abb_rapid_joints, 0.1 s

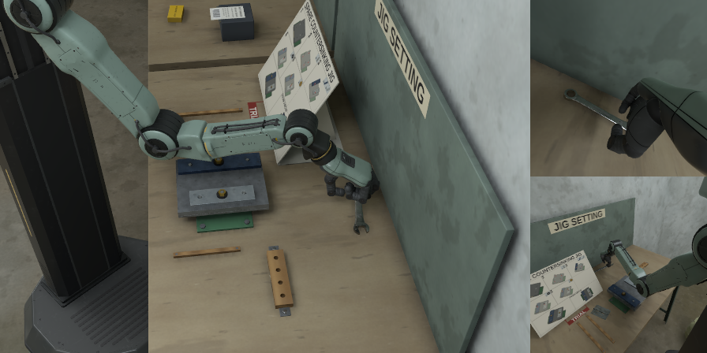R joints -33 29 80 2 -70 -4, 645 405 45, 3 2 -100, 80 60 3, 15, tips 22 32 129, 23 80 131, 8 53 89, -14 48 79. Torso joints 660. Base. Camera 1287 -552 1223, -50 51 -70, 71 70 0
MoveAbsJ [-33.5,28.9,79.8,2.2,-69.8,-3.6], vmax, fine, tool0;
g_MoveTo 14.7;
Set_thumb [21.8,32.4,128.7];
Set_index [23.1,79.9,130.6];
Set_middle [8.2,52.6,89.4];
Set_ring [-13.5,48.4,79.4];
Set_torso [659.7];
Set_base [0.0,0.0,0.0];

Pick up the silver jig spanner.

MoveAbsJ [-33.2,31.6,73.1,5.1,-65.2,-8.1], vmax, fine, tool0;
Set_thumb [21.9,32.9,128.7];
Set_index [23.2,79.4,130.5];
Set_middle [8.2,53.0,88.7];
Set_ring [-13.5,48.5,79.0];
Set_base [-0.2,0.0,0.0];
